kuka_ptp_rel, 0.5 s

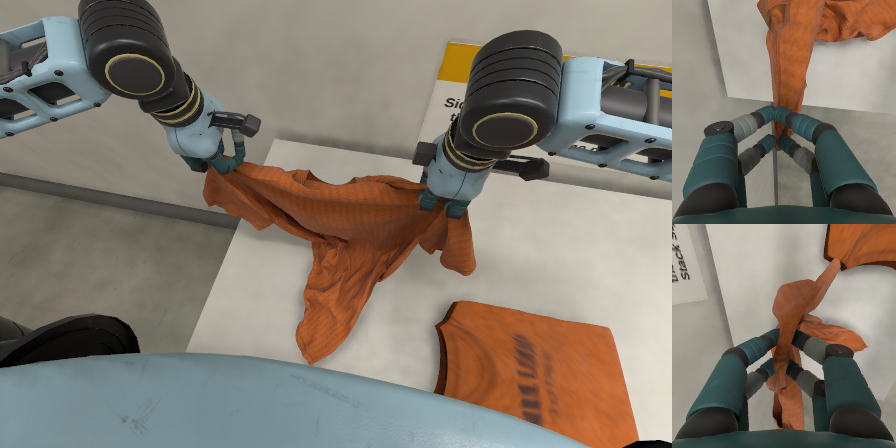R joints 92 38 -86 124 80 -93 -94, 410 -79 1160, 26 0 -97, -97 0 -26, 0, tips 19 -7 132, 19 10 131, -19 3 131, -19 -13 130. L joints 82 75 -75 134 81 -89 58, 410 253 1160, 26 0 -97, -97 0 -26, 0, tips 19 -5 128, 19 -15 129, -19 -16 130, -19 0 129. Torso joints 853. Base. Head 12 60. Camera 119 14 1536, 48 10 -87, 20 -98 0

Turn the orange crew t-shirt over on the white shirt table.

R: GRIP(0.0)
L: PTP_REL {A1 0.22, A2 -0.05, A3 -0.22, A4 0.02, A5 0.02, A6 0.02, A7 0.08}
SET_torso({t1 40.5})
